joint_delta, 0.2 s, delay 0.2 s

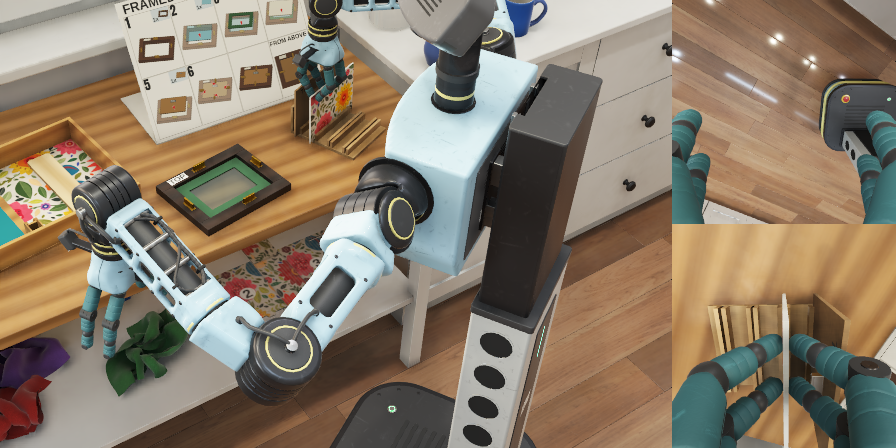R joints 75 72 -78 107 85 -89 42, 445 -340 127, 0 0 -100, 99 -13 0, 2, tips 19 -8 132, 19 11 131, -19 10 132, -19 -8 132. L joints -33 82 58 110 92 -115 105, 350 469 269, 0 0 -100, 0 -100 0, 112, tips 19 66 131, 19 -66 131, -19 -66 131, -19 66 131. Torso joints 651. Base. Camera -332 1241 1371, 31 -67 -68, -89 -45 3

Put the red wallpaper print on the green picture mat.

R507501505502505490501498t500519490i500474485m500472484r500526485 B500500500
